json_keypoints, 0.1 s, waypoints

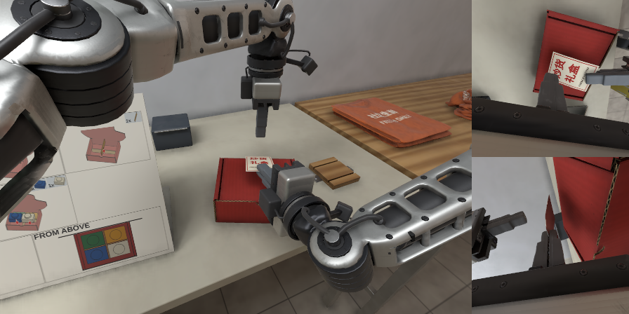R 453 -56 120, 93 31 -16, -17 0 -98, 0. L 535 -55 166, 0 0 -100, -100 3 0, 0. Base. Head 0 36. Camera 127 0 391, 81 0 -59, 0 -100 0
{"right": {"points": [340.7, -94.0, 139.6, 454.6, -56.3, 129.9, 451.1, -56.2, 109.9]}, "left": {"points": [534.5, -55.6, 285.5, 525.0, -55.1, 165.5, 544.9, -55.7, 165.6]}, "base": [0.0, 0.0, 0.000], "head": [-0.002, 0.628]}

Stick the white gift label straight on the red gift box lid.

{"right": {"points": [340.6, -93.9, 127.5, 454.5, -56.2, 117.7, 451.0, -56.2, 97.7]}, "left": {"points": [527.5, -54.6, 258.6, 517.9, -54.2, 138.6, 538.1, -54.8, 138.7]}, "base": [0.1, -0.1, 0.000], "head": [-0.005, 0.630]}
